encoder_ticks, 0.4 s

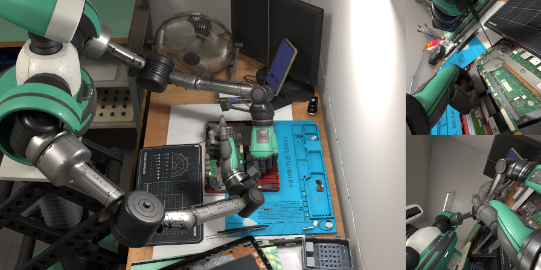R joints 70 39 -93 72 6 91 158, 392 -68 215, -87 36 34, 42 90 13, 0, tips 54 100 77, 23 47 56, 5 45 53, -12 42 47, -29 40 44. L joints 53 4 -34 57 60 -81 -68, 555 -10 10, 0 1 -100, 6 100 1, 1, tips 18 -35 106, 18 -59 108, 7 -43 74, -10 -40 65, -21 -39 59. Torso joints 225. Base. Camera 439 -1183 1246, -2 73 -68, 100 -3 -6
2844,2494,992,2872,2120,3082,3851,0,54,100,77,23,47,56,5,45,53,-12,42,47,-29,40,44,2656,2091,1660,2702,2725,1121,1272,1,18,-35,106,18,-59,108,7,-43,74,-10,-40,65,-21,-39,59,225,0,0,2048

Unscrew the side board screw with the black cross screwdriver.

2864,2412,978,2759,2092,3224,3898,0,55,100,77,23,48,55,5,47,52,-13,43,47,-29,42,43,2657,2088,1658,2691,2722,1125,1268,3,18,-35,106,16,-63,111,6,-44,75,-10,-40,66,-21,-38,59,224,0,0,2048
